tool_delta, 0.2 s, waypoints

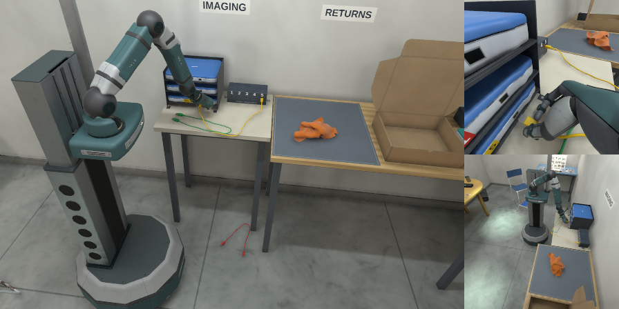R -131 901 1478, -24 78 58, 96 28 3, 9, tips 20 16 126, 20 39 113, 6 40 64. Base. Camera 1740, 1 64 77, 100 -2 0

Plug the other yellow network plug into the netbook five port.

R504501503500500500491t501510499i499495497m500501500 B500500500
